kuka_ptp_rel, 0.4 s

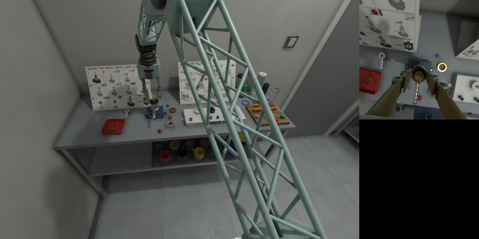R joints -18 48 79 0 52 18, 898 283 138, 0 0 -100, 0 -100 0, 52. Torso joints 143. Camera 62 201 737, 72 -8 -69, -10 -99 0

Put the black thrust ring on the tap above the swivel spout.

PTP_REL {A1 -0.01, A2 0.24, A3 0.01, A4 -0.01, A5 -0.26, A6 0.01}
GRIP(42.6)
